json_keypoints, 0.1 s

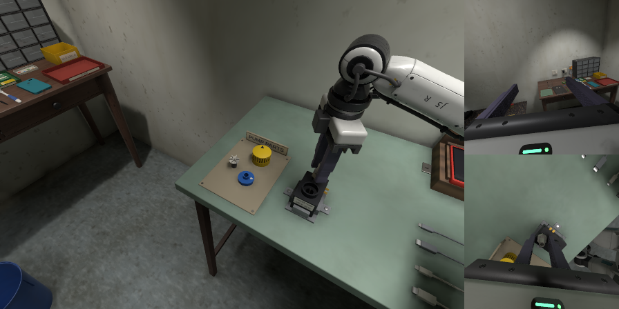R 451 -289 85, 0 0 -100, -96 26 0, 34. L 217 643 468, 76 65 -7, 65 -76 0, 128. Base. Head -12 45. Camera 150 -17 488, 69 -15 -71, -21 -98 0
{"right": {"points": [451.3, -288.7, 205.1, 477.3, -296.2, 85.1, 424.8, -281.8, 85.2]}, "left": {"points": [126.4, 565.5, 475.9, 265.4, 587.1, 467.2, 169.3, 699.6, 467.9]}, "base": [0.0, 0.0, 0.000], "head": [-0.208, 0.784]}

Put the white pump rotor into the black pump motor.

{"right": {"points": [451.3, -288.7, 211.5, 477.2, -296.2, 91.5, 424.7, -281.8, 91.6]}, "left": {"points": [126.4, 565.5, 475.9, 265.5, 587.1, 467.2, 169.3, 699.6, 467.9]}, "base": [-0.1, 0.0, 0.000]}
